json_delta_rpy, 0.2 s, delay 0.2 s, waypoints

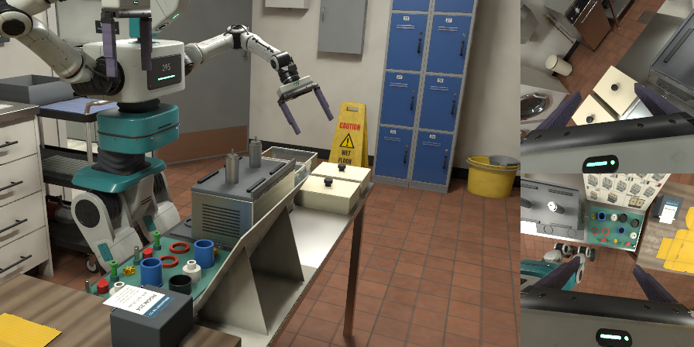R 284 -381 519, 0 0 -100, 0 -100 0, 128. L 560 305 275, 59 -21 -78, -64 -71 -30, 128. Base. Camera 1041 -1440 687, -34 88 -32, 93 37 3

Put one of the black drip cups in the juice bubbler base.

{"right": {"position": {"x": 0.1, "y": 0.4, "z": 0.4}}, "left": {"position": {"x": -55.6, "y": 67.1, "z": -26.3}, "rotation": {"roll": 1.9, "pitch": 18.2, "yaw": 22.2}}, "base": {"forward": -0.4, "left": 0.0, "turn_left": 0.0}}
